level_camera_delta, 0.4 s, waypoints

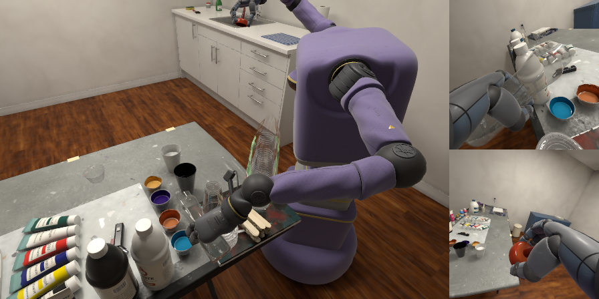R 72 205 1128, -20 87 -46, -97 -23 -3, 41, tips 17 12 106, 26 69 107, 7 69 107. L -57 547 371, -24 94 22, 81 7 58, 0, tips 19 -28 101, 26 -40 102, 7 -40 102. Camera 1439, 0 61 80, 100 -1 0

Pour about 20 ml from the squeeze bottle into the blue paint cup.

R500500500500500500485t502551475i500463483m500478494 L500546468495506501500t504462479i500523483m500511495
